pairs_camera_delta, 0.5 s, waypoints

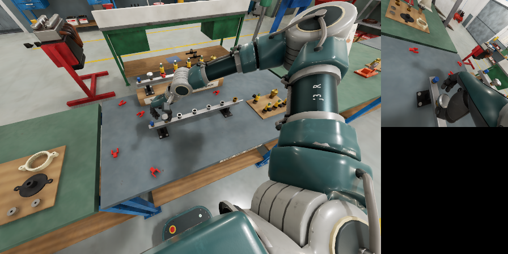R -127 -44 587, 1 61 79, -94 -26 20, 45, tips 15 17 124, 23 76 126, 6 77 125, -10 40 66, -21 39 60. Base. Camera 553, 0 -60 -80

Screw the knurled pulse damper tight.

position x=+1 y=+2 z=-3 rotation rx=-0.3 ry=-22.9 rz=-30.9 grip=+1 thumb thumb_x=+0 thumb_y=-1 thumb_z=+0 middle middle_x=+0 middle_y=+0 middle_z=+0 ring ring_x=+0 ring_y=+0 ring_z=-1 little little_x=+0 little_y=+0 little_z=+0 | base forward=+0 left=+0 turn_left=+0.0
